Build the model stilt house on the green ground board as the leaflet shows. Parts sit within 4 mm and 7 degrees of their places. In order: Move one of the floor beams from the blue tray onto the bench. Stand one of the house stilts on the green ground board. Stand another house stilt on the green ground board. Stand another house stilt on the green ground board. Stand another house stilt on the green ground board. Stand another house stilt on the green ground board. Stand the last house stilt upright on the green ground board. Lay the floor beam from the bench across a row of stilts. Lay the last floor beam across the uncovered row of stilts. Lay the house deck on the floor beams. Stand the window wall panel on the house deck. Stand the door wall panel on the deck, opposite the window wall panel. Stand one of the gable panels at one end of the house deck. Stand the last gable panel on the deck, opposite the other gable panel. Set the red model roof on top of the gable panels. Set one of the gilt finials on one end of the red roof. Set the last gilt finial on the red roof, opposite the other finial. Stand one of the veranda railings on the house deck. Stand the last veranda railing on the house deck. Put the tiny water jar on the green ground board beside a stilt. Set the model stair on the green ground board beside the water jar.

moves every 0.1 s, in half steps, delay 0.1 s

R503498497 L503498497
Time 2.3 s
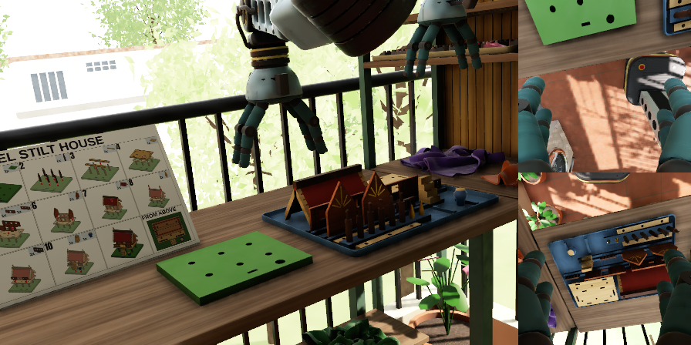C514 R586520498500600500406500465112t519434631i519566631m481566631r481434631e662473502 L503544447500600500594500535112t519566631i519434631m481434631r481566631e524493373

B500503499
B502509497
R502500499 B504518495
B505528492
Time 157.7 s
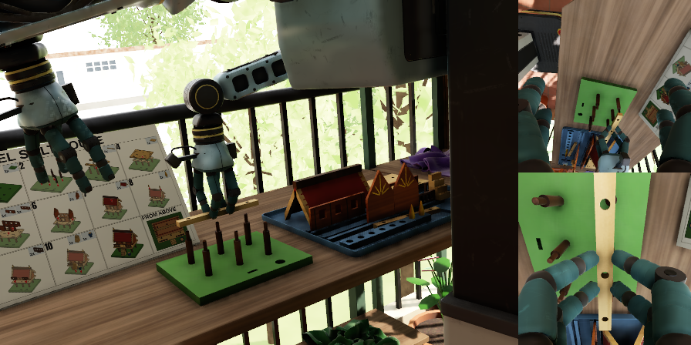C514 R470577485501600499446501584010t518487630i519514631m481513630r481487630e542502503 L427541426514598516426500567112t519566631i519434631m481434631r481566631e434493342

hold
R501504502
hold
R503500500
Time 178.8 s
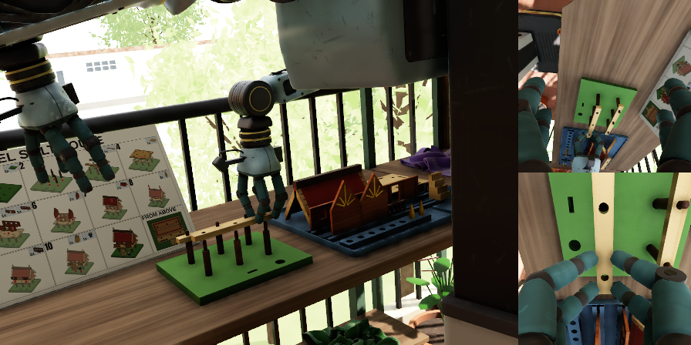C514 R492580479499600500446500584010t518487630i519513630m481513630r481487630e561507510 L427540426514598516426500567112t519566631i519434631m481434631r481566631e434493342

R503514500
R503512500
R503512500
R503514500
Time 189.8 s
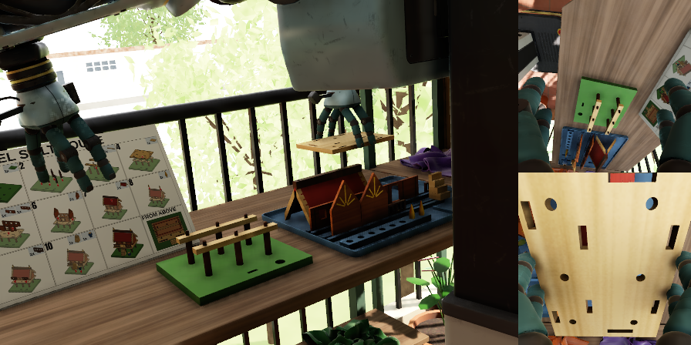C514 R541560543501600499446501584112t518428627i519574626m481574626r481427627e610486513 L427540426514598516426500567112t519566631i519434631m481434631r481566631e434493342

R402498402
R404498403
R404498403e419516518
R404496403
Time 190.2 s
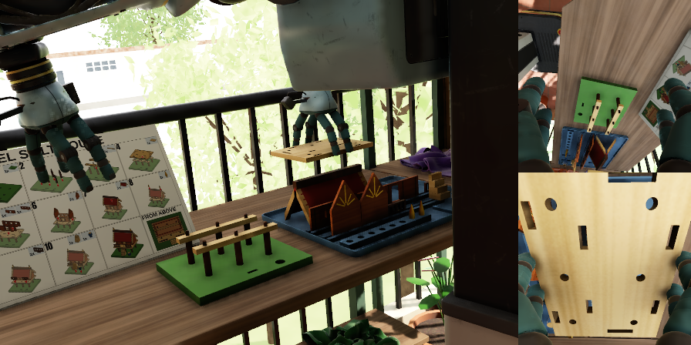C514 R526560528501600499446501584112t518428627i519574626m481574626r481427627e601489516 L427540426514598516426500567112t519566631i519434631m481434631r481566631e434493342

R404496403
R404498403
R404498403
R404500403
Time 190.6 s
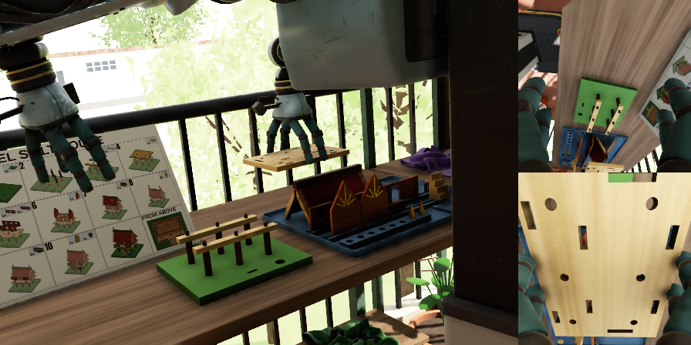C514 R510560514501600499446501584112t518428627i519574626m481574626r481427627e587492518 L427540426514598516426500567112t519566631i519434631m481434631r481566631e434493342

R404504403
R405512405e387520480
R405528405e386524470
R405544405500498500500e384530458
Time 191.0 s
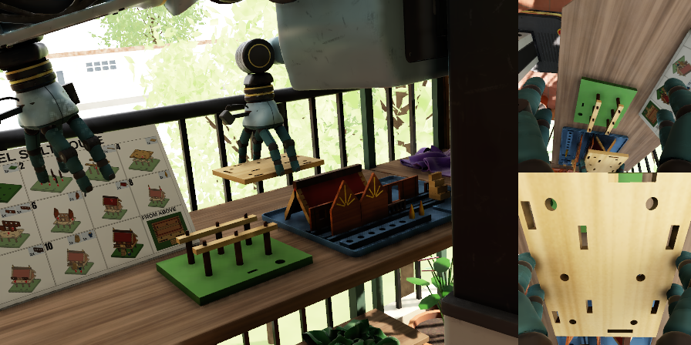C514 R495562499502600499446502584112t518428627i519574626m481574626r481427627e570496516 L427541426514598516426500567112t519566631i519434631m481434631r481566631e434493342

R408560408e388536447
R414568413r500524507e398540440
R427570425e413538440
R443568441
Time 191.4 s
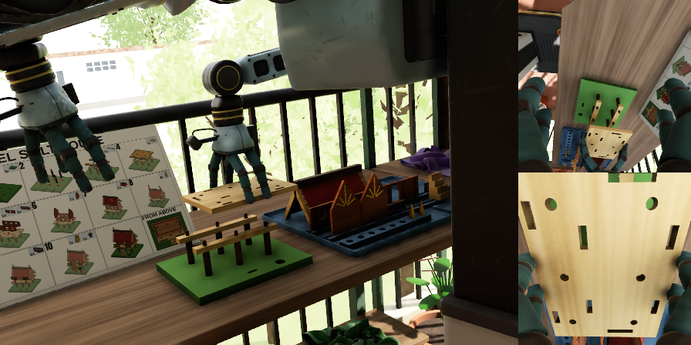C514 R480571485503600499445502584112t518428627i519574626m481574626r481427627e552501509 L427541426514598516426500567112t519566631i519434631m481434631r481566631e434493342

R462556461
R481542477
R494524490
R500512497
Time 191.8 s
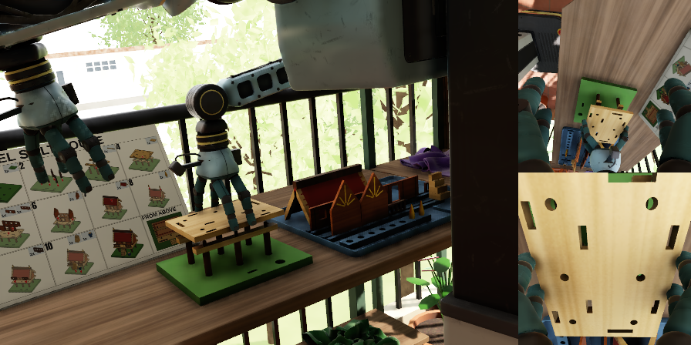C514 R473580478502600499445502584112t518428627i519574626m481574626r481427627e544506502 L427541426514598516426500567112t519566631i519434631m481434631r481566631e434493342

hold
hold
hold
hold
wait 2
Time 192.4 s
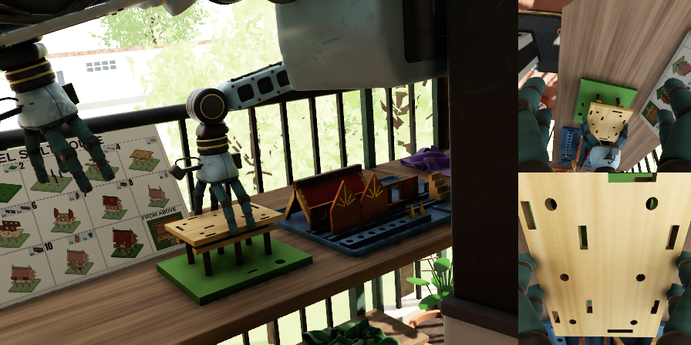C514 R473581478502600499445502584112t518428627i519574626m481574626r481427627e543507501 L427541426514598516426500567112t519566631i519434631m481434631r481566631e434493342

R504498502
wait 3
Rt500517506i500472508m500472508r500523507
R506498501
R506500501
R506504501
R504508499
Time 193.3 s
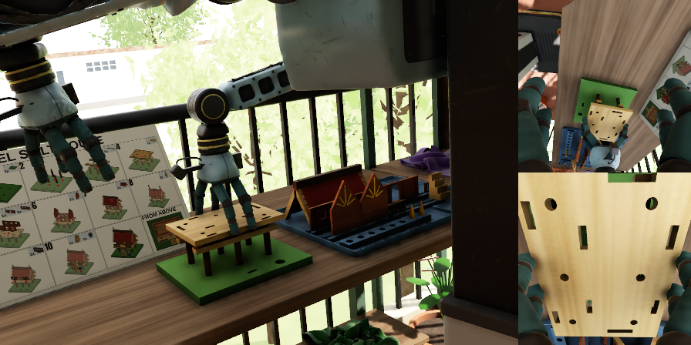C514 R474581479502600499445502584112t518428627i519574626m481573626r481427627e544507501 L427541426514598516426500567112t519566631i519434631m481434631r481566631e434493342

R504510499
R504512499
R503512500
R503512500
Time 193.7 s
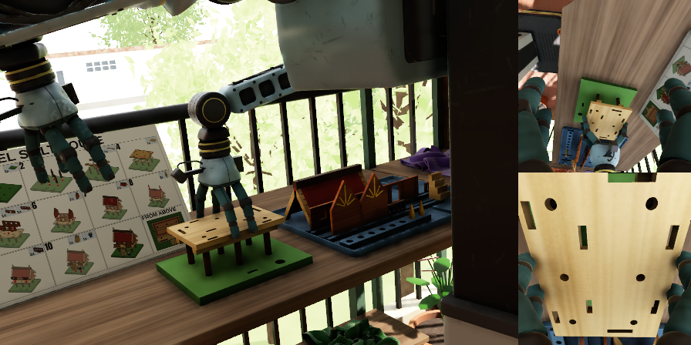C514 R474583479502600499445502584112t518428627i519574626m481573626r481427627e544507501 L427541426514598516426500567112t519566631i519434631m481434631r481566631e434493342

hold
hold
hold
hold
hold
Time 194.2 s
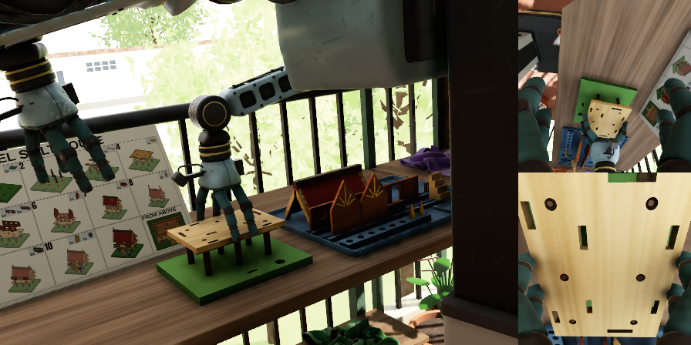C514 R474584479502600499445502584112t518427626i519574626m481574626r481427627e544508501 L427541426514598516426500567112t519566631i519434631m481434631r481566631e434493342

R503500500t500509503i500486505m500486505r500511504
Rt500501500i500501500m500501500r500501500
Rt500498499i500502499m500502499r500498499
Rt500496498i500504498m500504498r500497498
Rt500497498i500502498m500502498r500497498
hold
Rt500498499i500501499m500501499r500497498
Rt500498499i500501499m500501499
R503494500i500501499m500502499
